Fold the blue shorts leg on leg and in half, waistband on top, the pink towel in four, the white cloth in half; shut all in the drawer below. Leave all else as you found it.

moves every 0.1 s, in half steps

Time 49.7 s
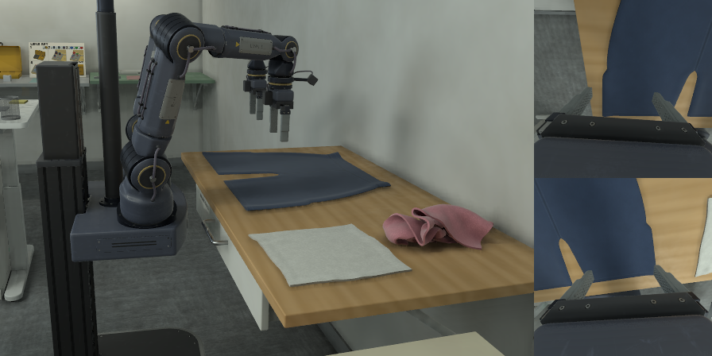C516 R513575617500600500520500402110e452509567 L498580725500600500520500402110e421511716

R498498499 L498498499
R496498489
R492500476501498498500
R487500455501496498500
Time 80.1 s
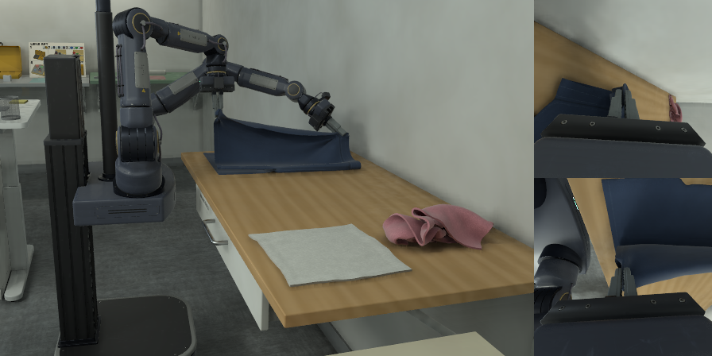C516 R467576701506596474597500523003e406505664 L574593714571558460520429432005e460544763

R510460462e501494467 L505478480501498498500
R509462460e504496466 L504480479501498498500
R511462456500498500500e505496462 L504480478503498499500
R512462454 L504480475
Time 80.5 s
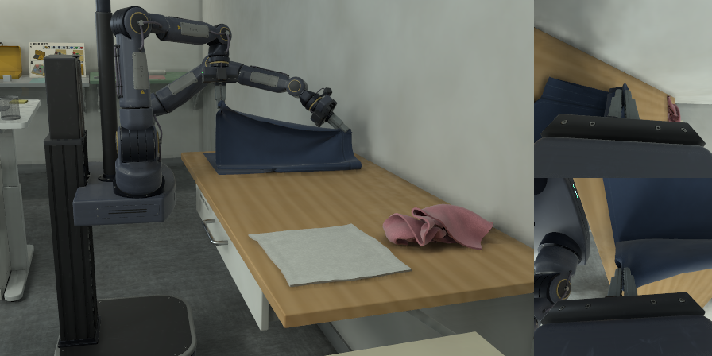C516 R469568693506597475597500524003e406504656 L576588709572558462520430432005e460543758

R511464452 L506480474501498498500
R512464448 L507482472502498496500
R512466445 L506482470
R512470445 L505482471501498498500
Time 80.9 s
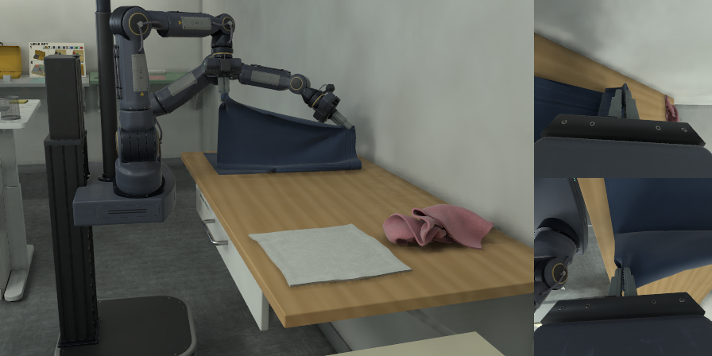C516 R473561681506597475597500524003e408504646 L578585703573557463520430431005e461543752

R512472444 L506484470503498499500
R513472442e506502461 L508486470
R512476444 L508486470501498498500
R510482453498498499500 L505488476501498498500
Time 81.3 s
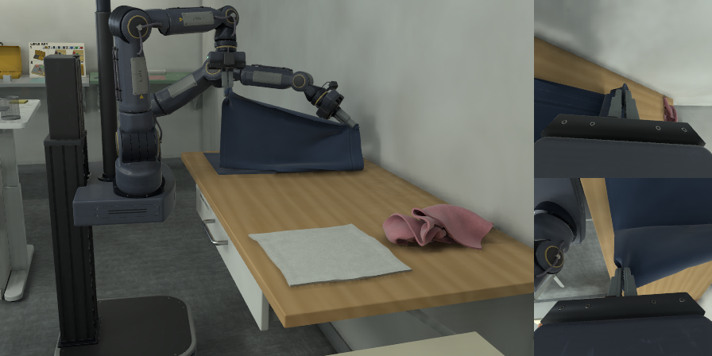C516 R476555669506597476597500524003e410504636 L579582697574558465520431430005e463545745

R507488463 L503490481
R503492477 L502494487501500498500
R499494488 L503496495
L500496500
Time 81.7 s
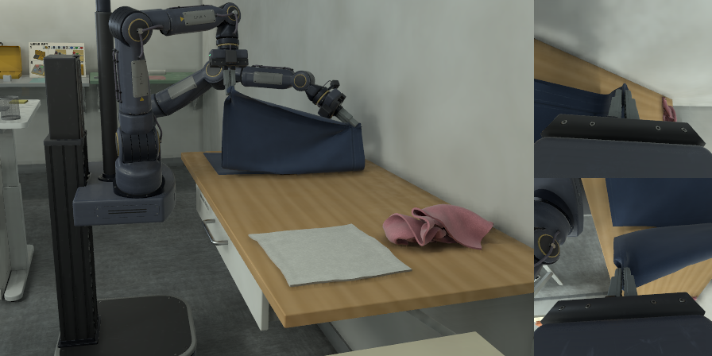C516 R478553663507597475597500525003e412505630 L580581693574557465520432430005e463546742

hold
hold
hold
R497498501
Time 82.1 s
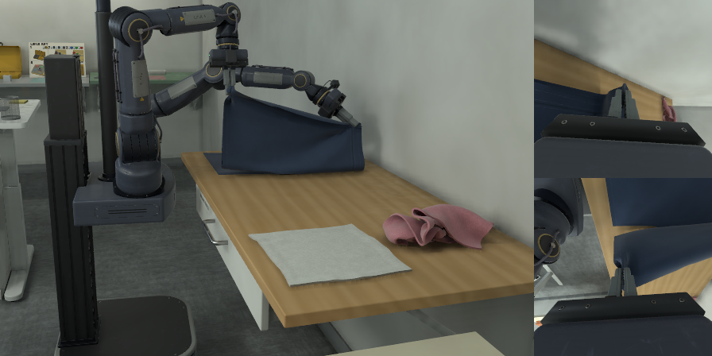C516 R478553663507597475597500525003e412505630 L580581693574557465520432430005e463546742

hold
hold
hold
hold
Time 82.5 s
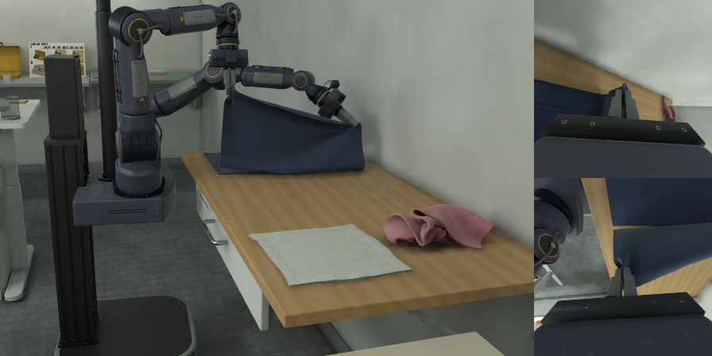C516 R478553663507597475597500525003e412505631 L580581693574557465520432430005e463546742

hold
hold
hold
hold
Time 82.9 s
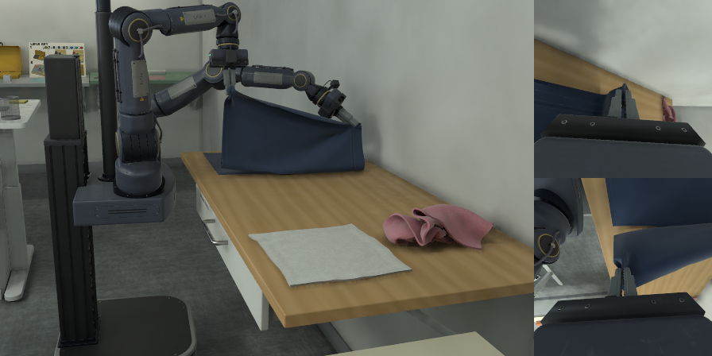C516 R478553663507597475597500525003e412505631 L580581693574557465520432430005e463546742

hold
hold
hold
hold
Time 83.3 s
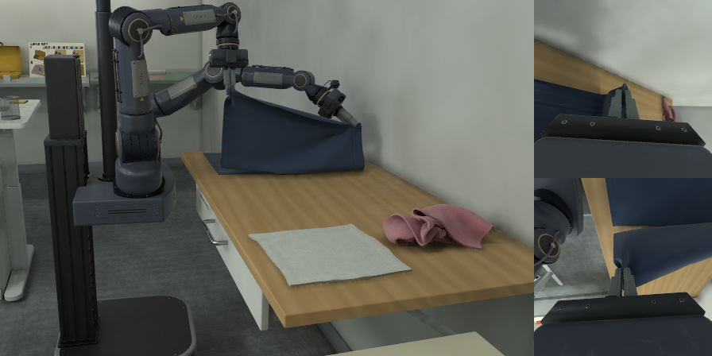C516 R478553663507597475597500525003e412505631 L580581693574557465520432430005e463546742

hold
hold
hold
hold
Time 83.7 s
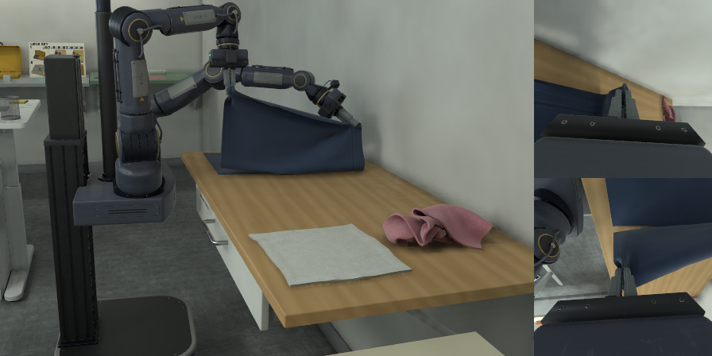C516 R478553663507597475597500525003e412505631 L580581693574557465520432430005e463546742

hold
hold
hold
hold
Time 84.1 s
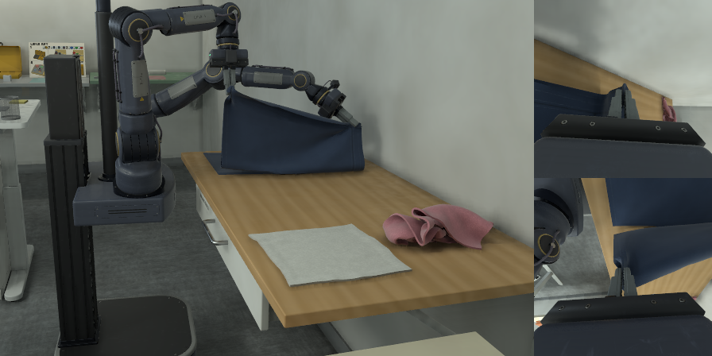C516 R478553663507597475597500525003e412505631 L580581693574557465520432430005e463546742

hold
hold
hold
hold
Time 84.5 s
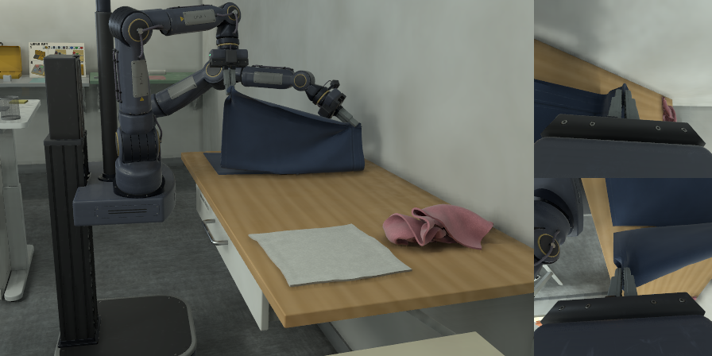C516 R478553663507597475597500525003e412505631 L580581693574557465520432430005e463546742

hold
hold
hold
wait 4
R494502508 L497500505
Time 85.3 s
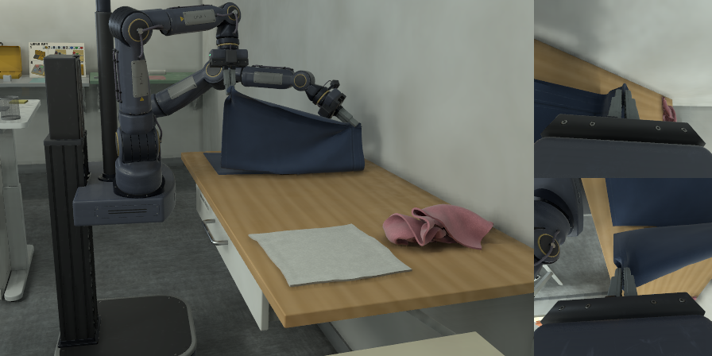C516 R478553663507597475597500525003e412505631 L580581693574557465520432430005e463546742

R492506516 L496502509
R489512526496500500500 L495502515498500499500
R485518535 L493502519496500500500
R483522543494500499500 L490506524
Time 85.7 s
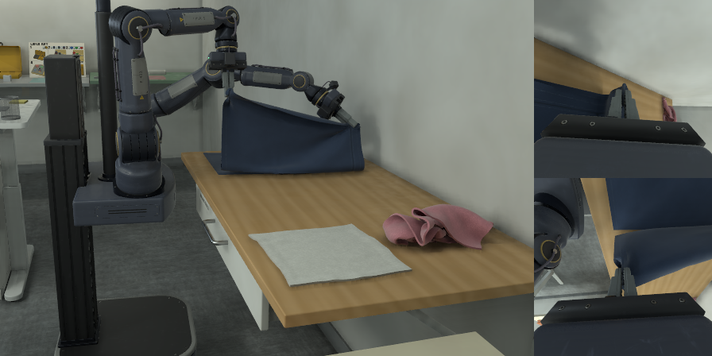C516 R476556668507596473597500525003e411504636 L580582696574557465520431431005e463545745

R483524547495500497500e485496553 L490508524496502500500
R482524549495500497500e485498557 L491508527496502500500
R482524549496500498500e488498555 L492510525496502500500
R481524551496500500500 L490510524496502500500
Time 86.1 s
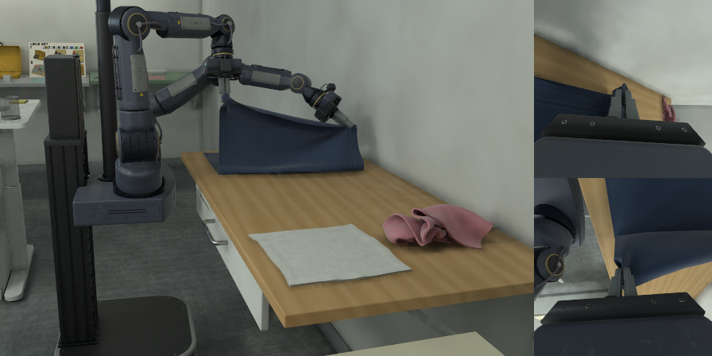C516 R473562679508595469597500525003e407504647 L578584702574556462519429433005e462543751

R480522553 L490512524496502500500
R480522553496502498500 L491512522496502500500
R482522549496500498500 L493512523496502500500
R483524547496500498500 L493512523
